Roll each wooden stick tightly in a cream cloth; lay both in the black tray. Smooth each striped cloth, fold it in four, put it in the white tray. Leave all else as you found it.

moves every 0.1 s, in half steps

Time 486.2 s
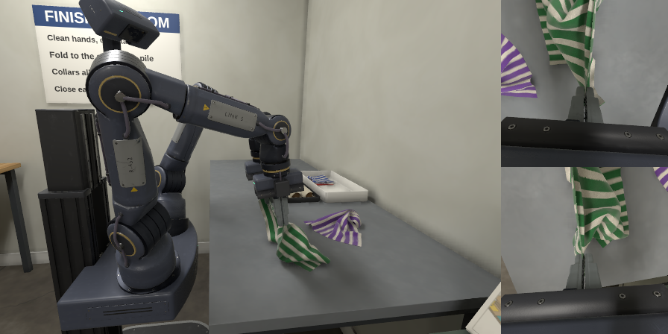C513 R521570404515599503598484514002e445491367 L515570442515599501402515486002e457493500

R453546505499500503500 L453548518501500504500
R451546506499500503500 L451546519501500504500
R453544505497500503500 L451544517501500504500
R456542507497500503500 L453542516501500504500
R460536505498502505500 L457536517502498506500
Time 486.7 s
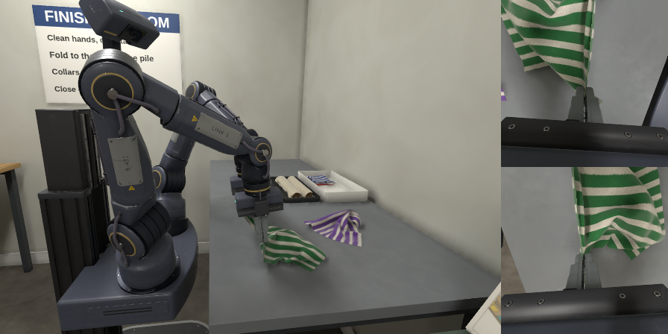C513 R508584407512599502598488515002e442490368 L502584445512599500402512486002e454492502

R461530505 L461532515
R465526503499500503500 L463528515501500504500
R467522503499500503500 L465524514501500504500
R469520502497500503500 L467522515
R471518501497500503500 L471518514501500504500
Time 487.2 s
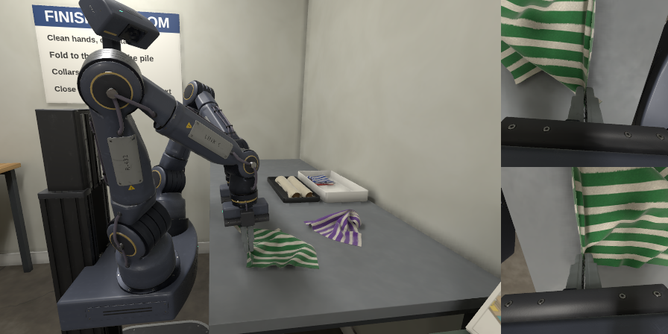C513 R500590409509600502599491514002e442490368 L494590446509600500401509486002e453491503

R477514501 L475514513
R483510499 L480512511503500503500
R489506498
R494502496498500501500
hold
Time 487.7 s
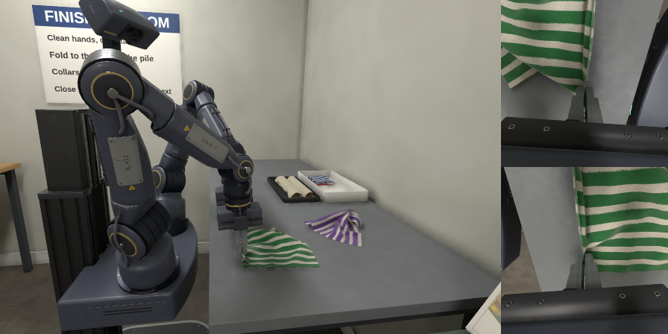C513 R496594410508600502599492514002e442490368 L490593447507600500401507486002e453491503

hold
hold
hold
hold
hold
hold
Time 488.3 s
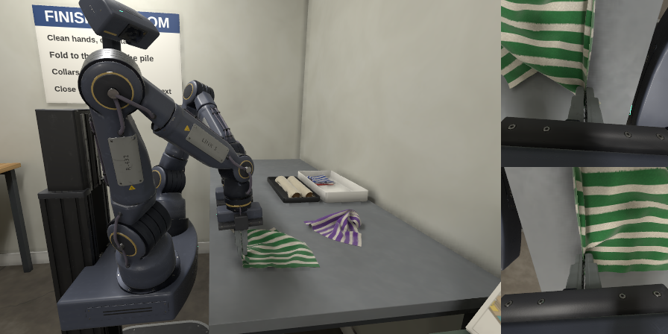C513 R496594410507600502599492515002e442490368 L490593447507600500401507486002e453491503

R501490497 L498490507
R503478497 L503480508
R508470497 L506472506504498501500
R511464496497502499500 L510468505
R513460495 L512464504504500499500
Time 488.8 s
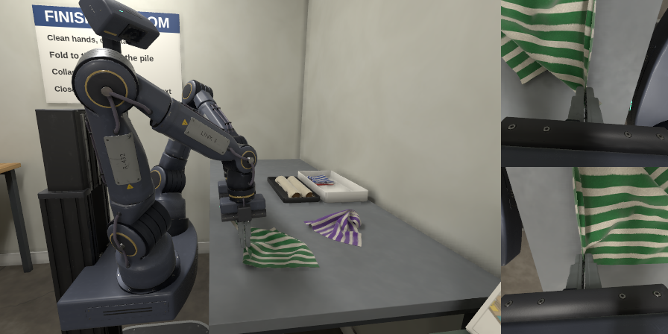C513 R499587410508600502599492514002e439490369 L493587447507600501401508486002e452491504

R516456497 L515460506
R518454498497500499500 L518454504
R525450498497500497500 L525450504503498497500
R531444498499500496500 L531444504
R533442497499500496500 L533442504501500497500
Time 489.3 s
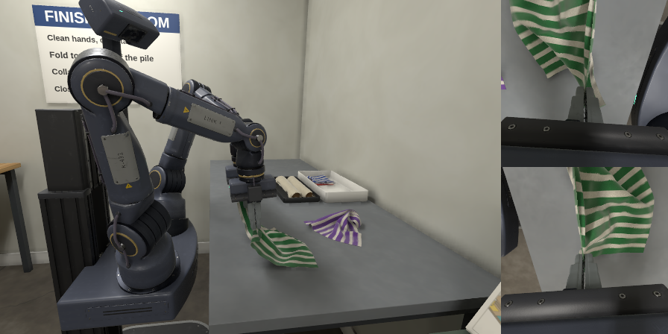C513 R505574409510600501599490514002e437489369 L500574447510600502402510486002e450490505

R535442497499500496500 L532444502501500497500
R533446497 L530446502503500497500
R530452496499502496500 L528452503503500497500
R528454497 L528456503
R529456499499500496500 L528458503501500497500
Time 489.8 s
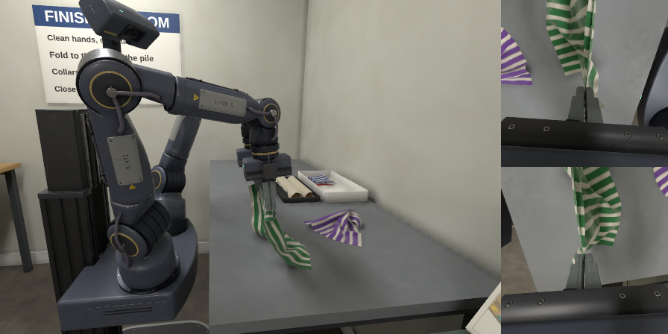C513 R514560409512599501598488513002e440490369 L509560446512599502402512486002e451491504

R529458499 L528458503501500496500
R527460497499500498500 L527460504
R523464499501500496500 L523466505503498497500
R518472498 L518472504
R512478498 L512478504
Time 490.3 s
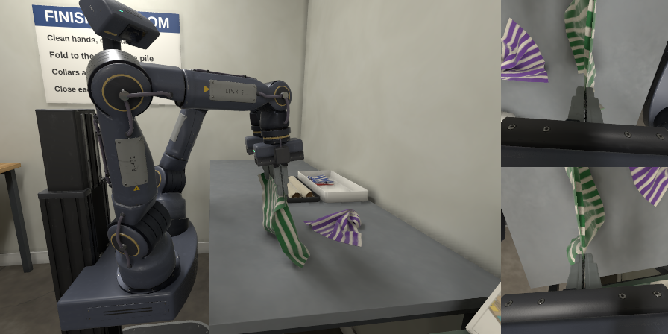C513 R521551409515599502598485514002e445491368 L516551446515599503402515486002e454491502

R506486500 L506488504
hold
hold
hold
hold
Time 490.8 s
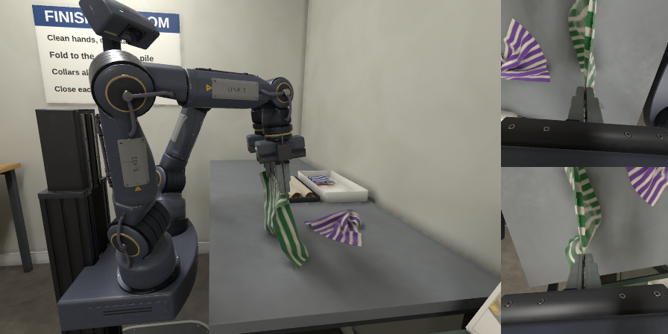C513 R522550409515599502598485514002e446491368 L516551446515599503402515486002e454491502

hold
hold
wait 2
R506486492499500498500 L506486498501500497500
R516470484499500496500 L515470489501500496500
R523458480500500494500 L521458482502500493500
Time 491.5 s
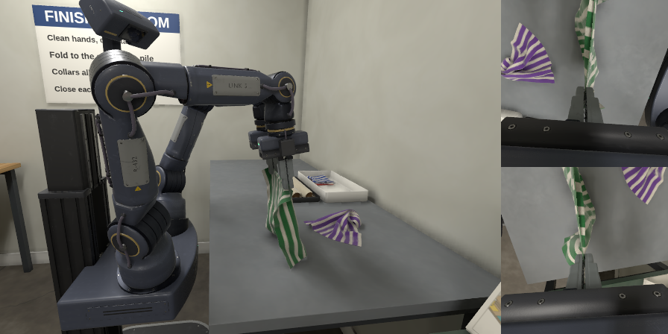C513 R524546407517599502598483514002e446491367 L519546444517599503402517486002e455492500

R526454476499500492500 L527454480504500492500
R531456473501502489500 L530458477503500490500
R536464471501500489500 L535466473501500491500
R543476471501500489500 L543476473502500489500
R548488469501500489500 L550488472502500489500
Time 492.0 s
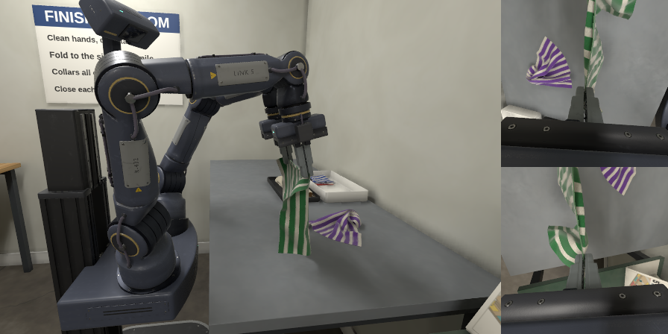C513 R535538399525597503596475514002e448491367 L529538436525597505404526487002e461495491

R557492468501500489500e529510486 L557492470502500489500
R564492465500500487500e537514483 L563492468502500487500
R569494466502500487500 L568494470502500487500
R566494471502500487500 L568496475502500487500
R562498477500502487500 L563500481502500487500
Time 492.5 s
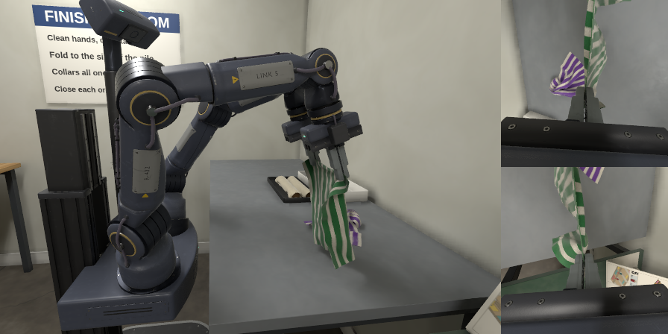C513 R553536390535594505593465513002e458495364 L547537428535594506407535487002e470503477

R557504483500502487500 L558506484504500486500
R552512486500500487500 L552514491502500489500
R547522488501500489500 L547522495501498491500
R527528493 L531528498502498493500
R507534496 L509534501501500497500
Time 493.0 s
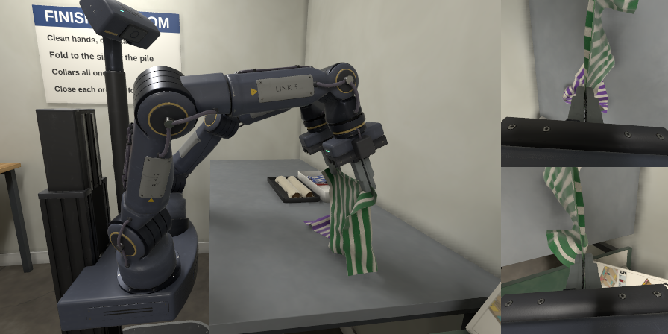C513 R564542387542591505590458513002e465498362 L559543424542591507410543487002e477512469

R482542498499500503500 L484542501499500503500
R465550497498500507500 L467550503499500509500
R458552495497500510500 L458552502499500511500
R454552497498500511500 L454552501499500511500
R450550496498500511500 L452552502499498511500
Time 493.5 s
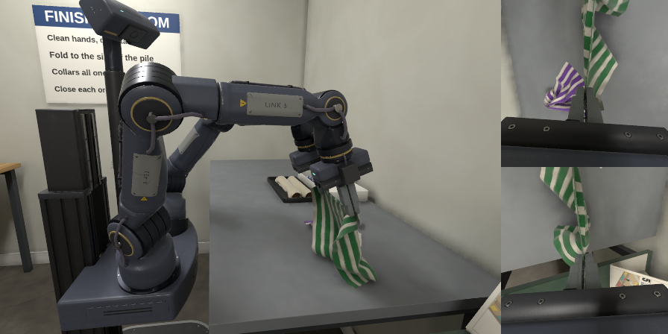C513 R555556386535594504593465513002e460497361 L550557423535594506407535487002e474507475

R448550497498500511500 L448550501498498511500
R446548495498502511500 L446548502498500511500
R444546496498502511500 L444548502500500513500
R441548495498500511500 L441548501500500513500
R441548495498500511500 L441548501499498511500
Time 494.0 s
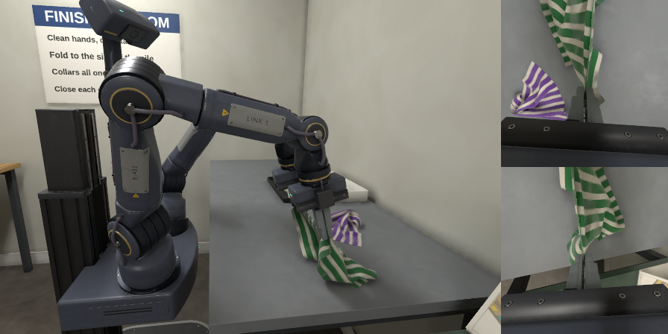C513 R541570385525597503596475514002e454494362 L536570422525597504404526487002e471503479

R439546495498500511500 L441546501499498511500
R439544495498500511500 L439544500499500511500
R439544493499500509500 L439544500499500511500
R439542493499502509500 L439542500499500511500
R439536495497502510500 L439538502499500511500
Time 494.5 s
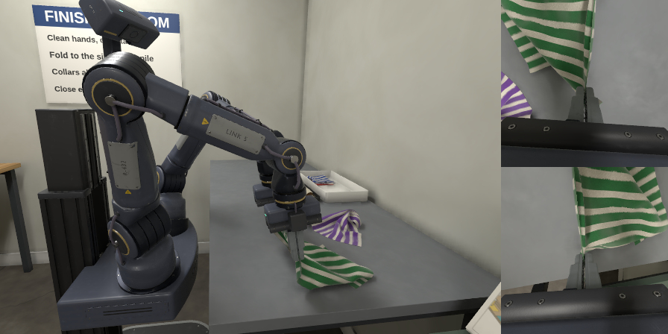C513 R526582384516599502598484513002e447492365 L520582421516599503402517486002e469501482

R437536496497500510500 L439538502499500511500
R439532495499500509500 L439534502499500509500
R439530493499500509500 L439532500501500508500
R443526494498500507500 L441526501501498508500
R446522497498500507500 L446522502501498508500
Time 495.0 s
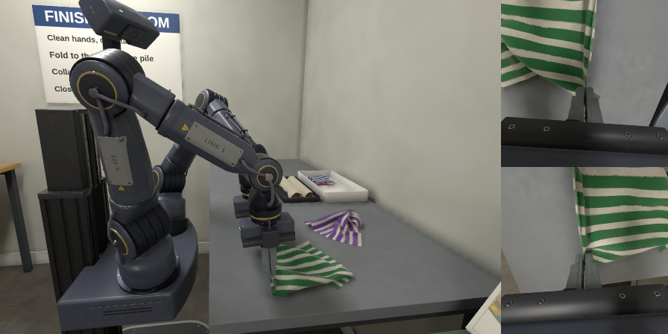C513 R511590382509600501599491514002e441490368 L506591420509600502401509486002e467500482

R451514498498500505500 L451514504
R453510497498500505500 L453512503501500504500
R454508497 L454508503499500504500
R461506496499502503500 L461508503499500504500
R468504498499502503500 L468504505501500504500
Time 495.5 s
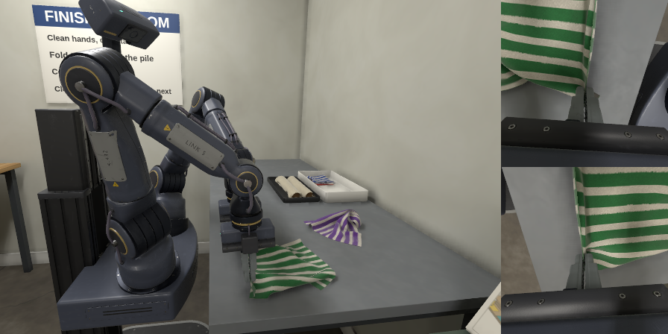C513 R500593382506600501599494514002e434488372 L495594419506600501401506486002e464498482

R475502500499500503500 L472504505
R485500499
L491500505
hold
L496500506
R496498499498500501511
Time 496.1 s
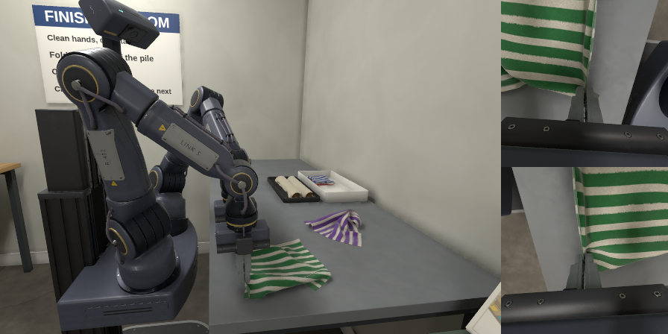C513 R498593382505600501599495514002e432488374 L492594419505600501401505486002e463497482

R489500499 L496502506
R485502501500500500520 L496504506501500502500
R485502501 L496506506
R490498501498502501513 L497506503
R502478499499508503500 L499506503
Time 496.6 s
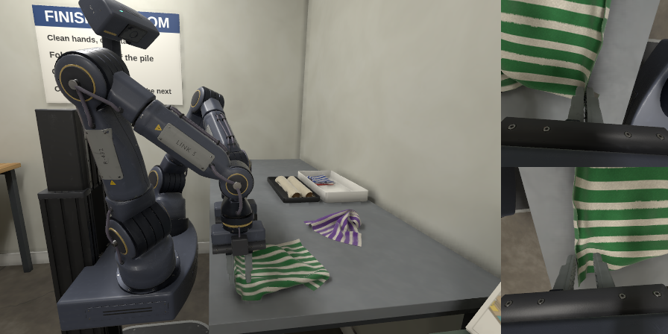C513 R496593381504600500599496513025e431488375 L492595420504600502401505486002e464498482

R515462499500514506500 L498506501
R525460498500520506500 L498506501
R532470495499524504500 L498504501
R539482497499528503500
R546490499499530498500 L499500503
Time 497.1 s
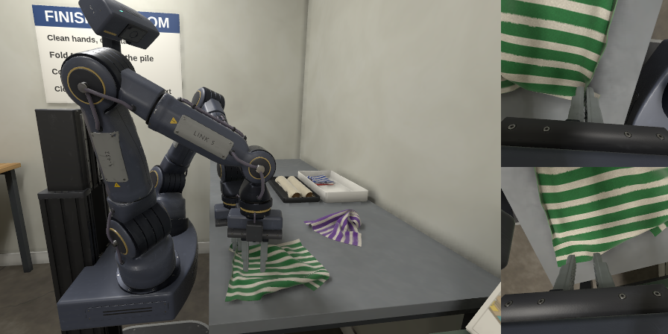C513 R505586380500600499600500491025e435489372 L492597420505600501401505486002e464498482

R556492498498532494500
R560494496498534494500 L498500501
R563496498498536494500
R563496500497536492500e552520466 L496500501
R557496500497536492500e547522471 L497500503
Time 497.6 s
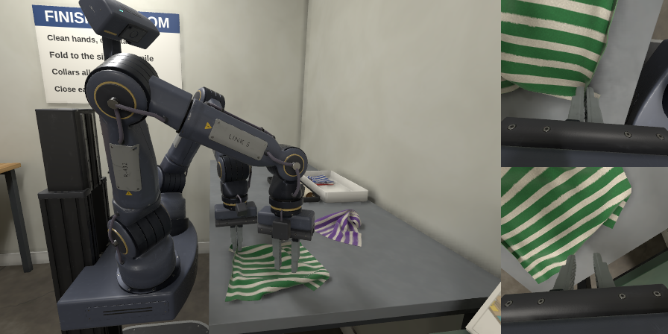C513 R520585379505600497592495462025e449493363 L492597420504600502401505486002e465498481

R551496500498536494500
R543496502498534494500
R534498501497534497500 L498500501
R526502502499534498500
R522506503499536498500
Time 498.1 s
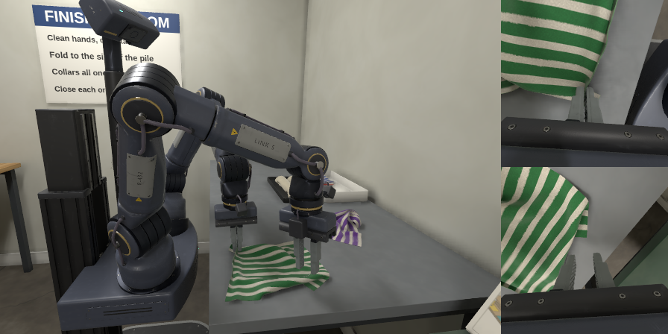C513 R532585379506600494572491431025e459497360 L492597420505600502401505486002e464498482

R520508504499536498500
R518512502500536500500
R515514501500534500500
R515516501500534500500
R513514502499532498500
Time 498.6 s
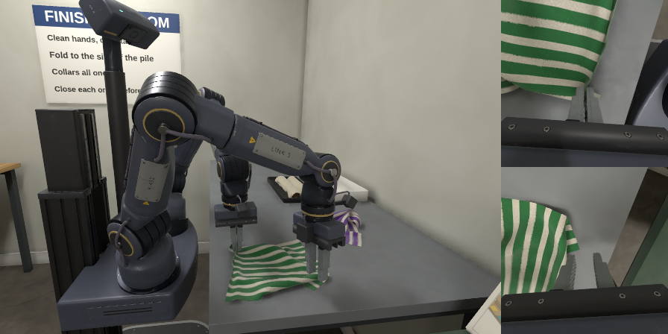C513 R538589379503600492545491411025e467500359 L492597420505600502401505486002e464498481

R510512503499528498500
R508510504500522500500
R505508502500516500500
R503504501500510500500
hold
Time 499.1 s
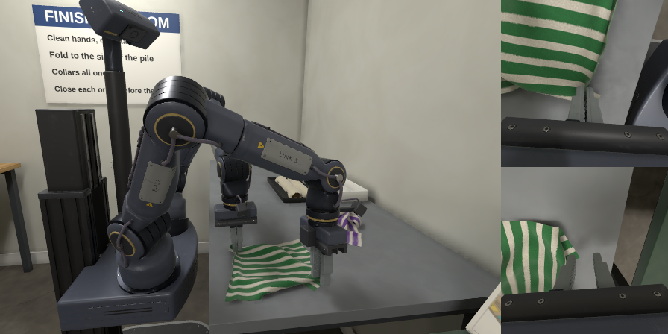C513 R540591380502600491530491405025e471502360 L492597420505600502401505486002e464498481

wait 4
R499496503
hold
hold
hold
R494506500
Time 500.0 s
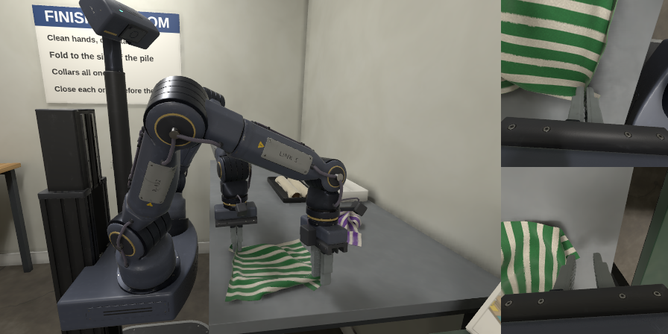C513 R540591380502600491531491405025e471502360 L492597420505600502401505486002e464498481

R491514499
R491518499
R493520498
R496516499
R498512501
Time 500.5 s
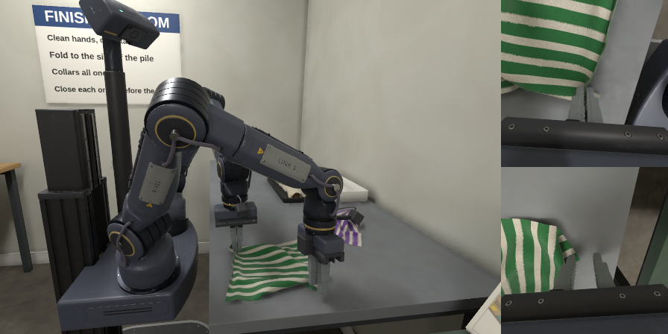C513 R538596379502600491531491405025e471503359 L492597420505600502401505486002e464498481

R498510501
R498508501
R498506501
R499504503
hold
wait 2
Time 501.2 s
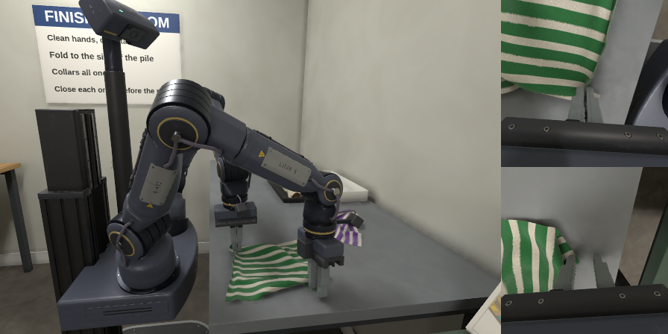C513 R538598379502600491531491405025e472503359 L492597420505600502401505486002e464498481

R502502499500492500500
R507502496500484500500
R512502492499478498500
R514502491499474498500
R516502490498470501500e510514486
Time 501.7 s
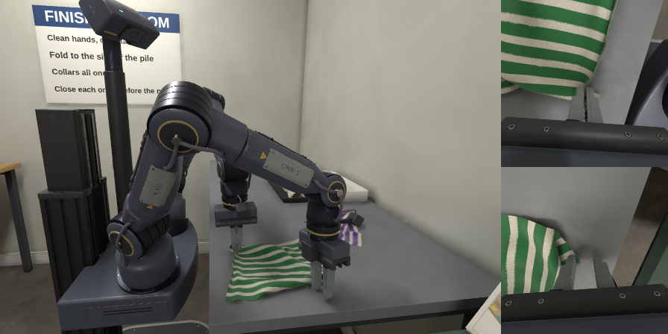C513 R541598378504600492545491411025e473504358 L492597420505600501401505486002e464498481

R518502492498468501500
R519502494500468500500
R518502496500468500500
R520500497497466499500
R521500499497464499500
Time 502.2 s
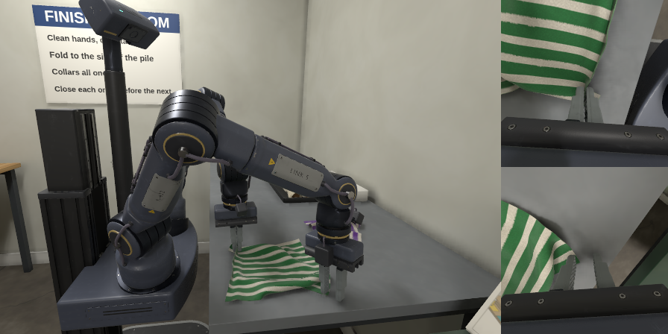C513 R546598376506600494570492429025e476508355 L492597420505600502401505486002e464498481

R522502501500466500500
R520502502500468500500
R520500502499474498500
R518500504499478498500
R518502504500480500500
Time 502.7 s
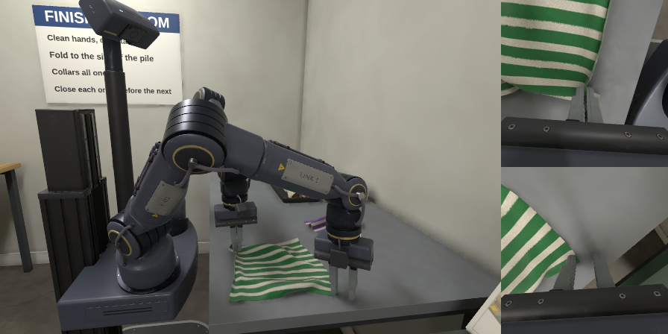C513 R552598376507600496586492450025e479511354 L492597420505600502401505486002e464498481

R516502505500482500500
R515500506499484498500
R515500506499486498500
R512502504497488499500
R508502504497492499500
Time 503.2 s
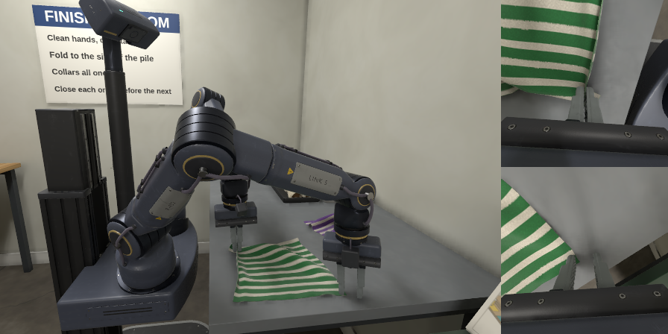C513 R556598377508600496592492463025e482514354 L492597420505600502401505486002e464498481

R505502502500496500500
hold
hold
R498500501499500498500
hold
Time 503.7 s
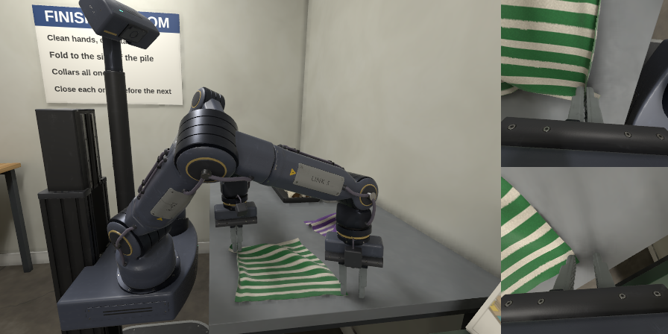C513 R557598377508600497593492464025e483514354 L492597420505600501401505486002e464498481

hold
R497492503
R498482505500498500500
R498472507
R495468510499496498500
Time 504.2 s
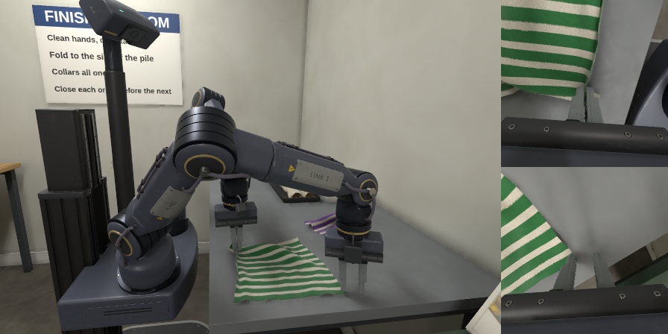C513 R557595378508600497593492465025e482513354 L492597420504600502401505486002e464498482

R489468531499488498500
R483468555500480500500e496492508
R476470578500474500500e502492512
R472474592500470500500
R470482597498470501500
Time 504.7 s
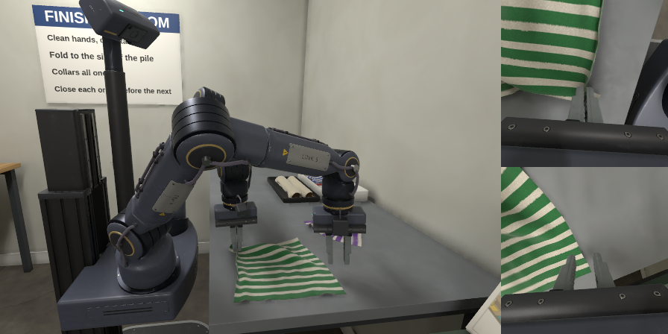C513 R552587394509600498598491484025e481510358 L492597420504600502401505486002e464498481

R468490593500472500500
R467498589500472500500
R466504592500472500500
R465508590501474502500
R467510583501476502500e527512523
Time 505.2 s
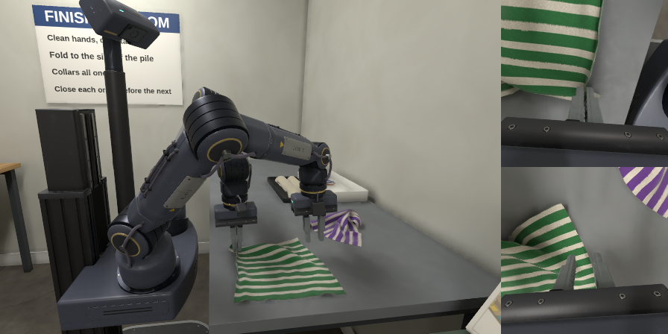C513 R544587419508600500599492510025e486509365 L492597420505600502401505486002e464498481

R473512568500482500500e525512519
R479514551502486499500
R486520534502492499500
R492526520500496500500
R495524510500498500500
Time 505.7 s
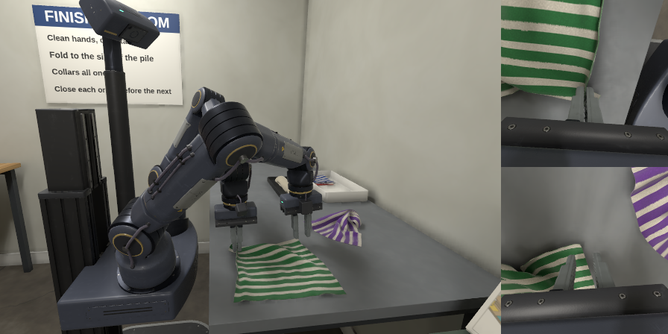C513 R539593431508600501597492521025e491512369 L492597420505600501401505486002e464498481

R496522508500498500500
R497518503
R498512501
R498508501
R498508501
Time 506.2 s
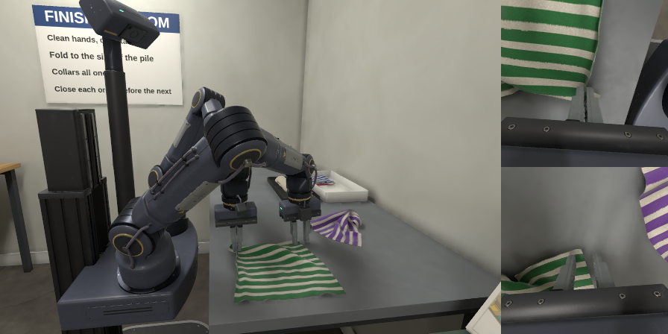C513 R539597432508600501597492522025e493513370 L492597420505600501401505486002e464498481

R498506501
R498504501
hold
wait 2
R505504502500504500500
R513504506500510500500
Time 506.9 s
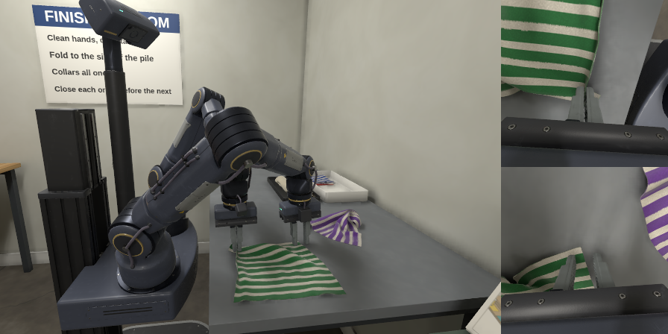C513 R539598432508600502597492521025e493514370 L492597420505600501401505486002e465498481

R518504509499514498500
R518504509499516498500
R520504508499518498500
R522504507499518498500
R520504504499516498500
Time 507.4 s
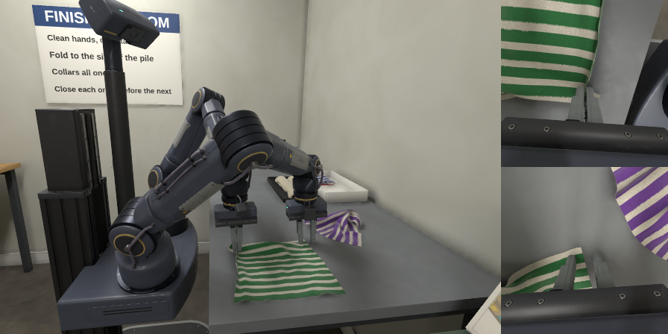C513 R545598434508600500599492507025e496515374 L492597420505600501401505486002e465498481

R518504502500514500500
R516504503500514500500
R516504503499512498500
R515504501499510498500
R513504500499508498500
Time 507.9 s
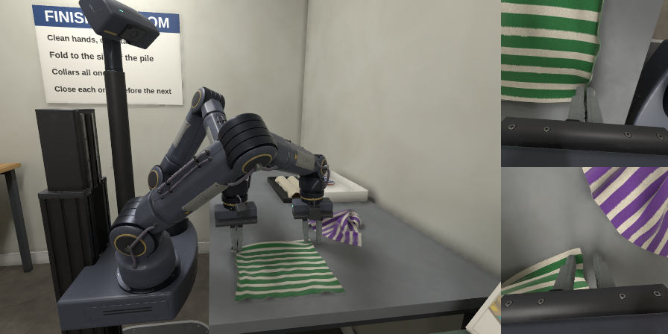C513 R549598435507600499600493495025e498516376 L492597420505600502401505486002e464498481

hold
hold
hold
R504496499501502496500
R504488499
R500480500501502496500
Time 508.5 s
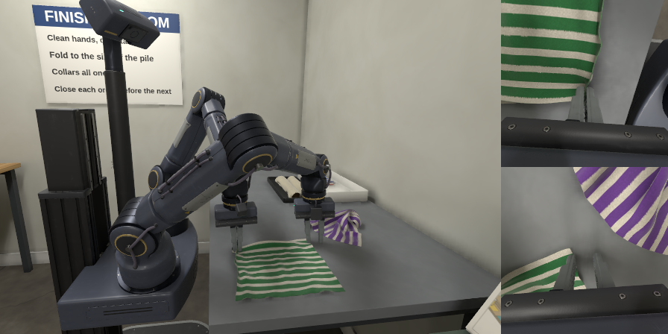C513 R550597434508600499599492493025e498516376 L492597420505600502401505486002e464498481

R495474498
R492472484500498500500
R492474465501496502503e481494470
R486474435500494506500
R479474412499490511504
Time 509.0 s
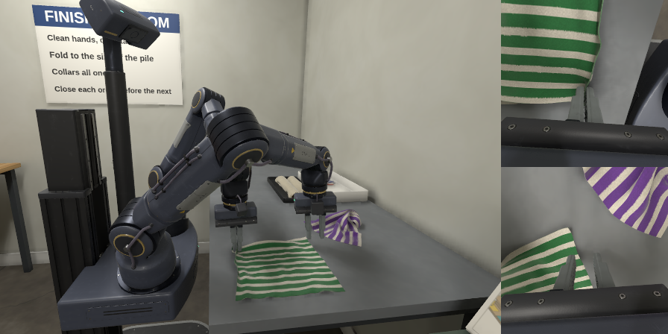C513 R549591429508600500600492495025e493513370 L492597420505600501401505486002e464498481

R472476400501488508500
R466482400501488508500
R460490412500488506500
R455496429499490503504
R440498436498492501500
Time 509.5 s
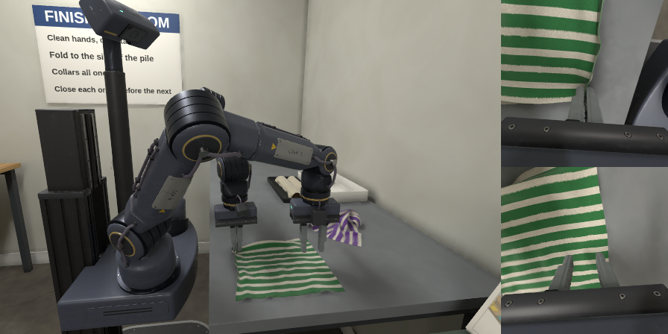C513 R539587401502600501600498506033e476506358 L492597420504600502401505486002e464498482

R426498437498492501500e415466480
R420500445500492500500
R416500452500492500500
R424498469
R430500480
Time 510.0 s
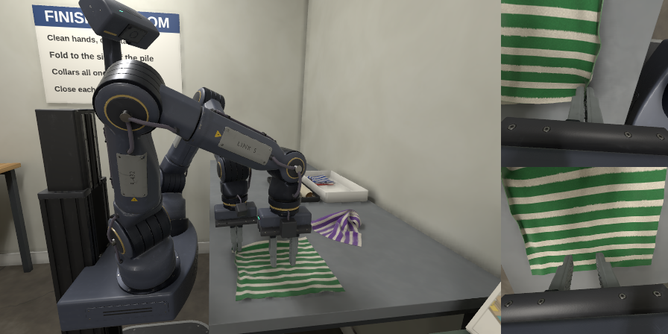C513 R518587387502600500599498513033e451495360 L492597420504600502401505486002e464498482

R437504490
R438506492
R442508492499500498500
R445510493
R450510496
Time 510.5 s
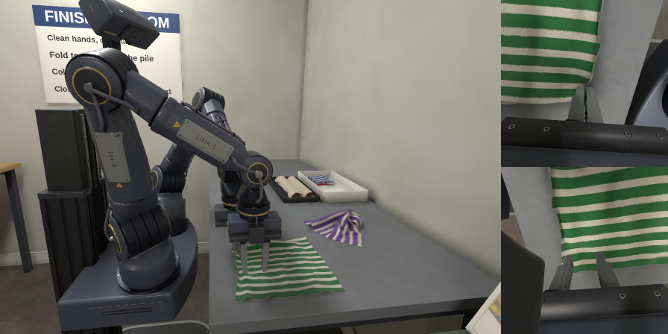C513 R502590385503600500599497513033e436488373 L492597420504600501401505486002e465498481

R456510496
R465508497501500497500
R472506499
R485502499
R494500500
